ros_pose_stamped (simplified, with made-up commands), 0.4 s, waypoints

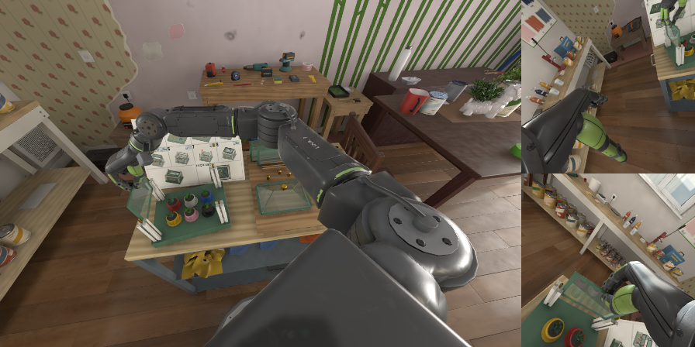R 572 45 217, 5 14 -99, 36 92 15, 0, tips 15 42 123, 23 53 125, 6 53 125, -10 43 56, -22 42 51. L 278 426 344, 0 0 -100, -100 0 0, 96, tips 15 12 123, 21 -106 124, 4 -106 125, -13 -107 122, -28 -104 102. Base. Head -39 48. Camera 83 -47 626, 53 -42 -74, -63 -78 0
right_pose: {position: {x: 0.5716, y: 0.0453, z: 0.2175}, orientation: {x: 0.187, y: 0.979, z: 0.075, w: 0.012}}
right_gripper: {position: 0.0000}
right_thumb: {thumb_x: 0.0153, thumb_y: 0.0415, thumb_z: 0.1231}
right_index: {index_x: 0.0235, index_y: 0.0533, index_z: 0.1249}
right_middle: {middle_x: 0.0063, middle_y: 0.0534, middle_z: 0.1245}
right_ring: {ring_x: -0.0100, ring_y: 0.0432, ring_z: 0.0558}
right_little: {little_x: -0.0218, little_y: 0.0416, little_z: 0.0512}
left_pose: {position: {x: 0.2784, y: 0.4261, z: 0.3441}, orientation: {x: 0.707, y: -0.707, z: 0.000, w: 0.001}}
left_gripper: {position: 0.0960}
left_thumb: {thumb_x: 0.0150, thumb_y: 0.0120, thumb_z: 0.1231}
left_index: {index_x: 0.0211, index_y: -0.1056, index_z: 0.1242}
left_middle: {middle_x: 0.0040, middle_y: -0.1062, middle_z: 0.1253}
left_ring: {ring_x: -0.0126, ring_y: -0.1069, ring_z: 0.1215}
left_little: {little_x: -0.0282, little_y: -0.1044, little_z: 0.1022}
base: {forward: 0.0000, left: 0.0000, turn_left: 0.000}
head: {pan: -0.676, tilt: 0.831}

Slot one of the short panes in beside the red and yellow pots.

right_pose: {position: {x: 0.5715, y: 0.0455, z: 0.1508}, orientation: {x: 0.187, y: 0.979, z: 0.076, w: 0.012}}
right_gripper: {position: 0.0008}
right_thumb: {thumb_x: 0.0244, thumb_y: 0.0895, thumb_z: 0.0861}
right_index: {index_x: 0.0167, index_y: 0.0253, index_z: 0.1079}
right_middle: {middle_x: 0.0035, middle_y: 0.0267, middle_z: 0.1056}
right_ring: {ring_x: -0.0102, ring_y: 0.0435, ring_z: 0.0556}
right_little: {little_x: -0.0212, little_y: 0.0407, little_z: 0.0520}
left_pose: {position: {x: 0.2791, y: 0.4255, z: 0.3441}, orientation: {x: 0.707, y: -0.707, z: 0.000, w: 0.000}}
base: {forward: -0.0001, left: -0.0002, turn_left: 0.000}
